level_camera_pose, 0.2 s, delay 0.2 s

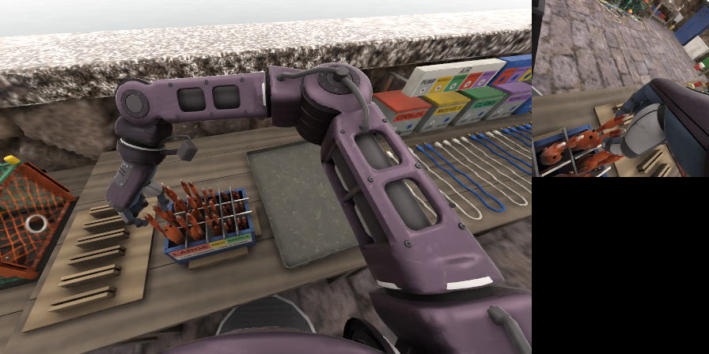R -218 310 165, 3 100 -2, -62 0 -79, 18, tips 13 18 105, 13 59 105, 6 37 55, -8 35 49, -18 34 44. Base. Head -1 50. Camera 522, 0 77 64, 100 0 0
R445577291503600498438500421018t500500500i500500500m500500500r500500500l500500500 B500500500 E500500

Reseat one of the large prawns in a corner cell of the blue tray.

R445586291504600497438500421002t501508499i501492499
